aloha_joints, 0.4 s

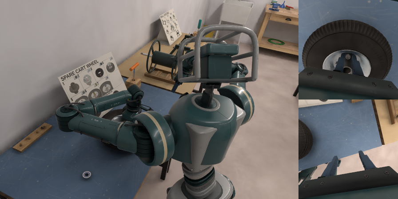R joints 93 56 -69 129 -91 100 41, 392 -199 206, 31 3 -95, 49 -86 14, 64. L joints 84 38 -86 128 -98 95 -61, 341 112 77, 7 3 -100, -49 87 0, 20. Torso joints 383. Base. Camera -394 574 844, 66 -50 -56, -55 -83 10
[1.459, 0.665, -1.505, 2.235, -1.710, 1.655, -1.070, 0.19, 1.617, 0.983, -1.212, 2.253, -1.593, 1.744, 0.711, 0.58, 0.383, 0.000, 0.000, 0.000]

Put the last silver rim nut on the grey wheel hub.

[1.470, 0.666, -1.494, 2.236, -1.693, 1.663, -1.071, 0.16, 1.617, 0.983, -1.212, 2.253, -1.592, 1.744, 0.711, 0.58, 0.383, 0.000, 0.000, 0.000]
